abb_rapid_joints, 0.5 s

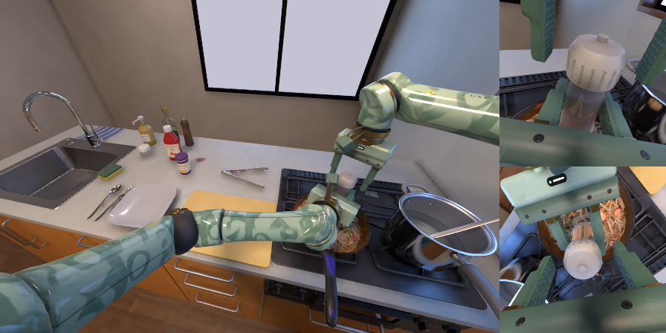R joints 107 30 -100 83 -112 108 51, 522 -168 291, -1 0 -100, 56 83 -1, 72. L joints 58 0 -80 88 146 64 55, 534 -176 234, 84 -50 -21, -52 -86 -1, 38. Torso joints 414. Camera 126 18 612, 76 16 -63, 21 -98 0
T_ROB_R: MoveAbsJ [107.1,30.3,-100.3,82.9,-112.1,107.6,51.1], vmax, fine, tool0;
T_ROB_R: g_MoveTo 72.4;
T_ROB_L: MoveAbsJ [57.6,-0.3,-80.4,87.6,145.8,64.0,54.6], vmax, fine, tool0;
T_ROB_L: g_MoveTo 37.5;
Set_torso [413.6];

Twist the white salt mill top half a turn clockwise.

T_ROB_R: MoveAbsJ [112.0,30.8,-100.1,83.6,-110.6,112.0,49.1], vmax, fine, tool0;
T_ROB_L: MoveAbsJ [57.6,-0.1,-80.4,87.8,145.8,64.1,54.5], vmax, fine, tool0;
T_ROB_L: g_MoveTo 0.3;
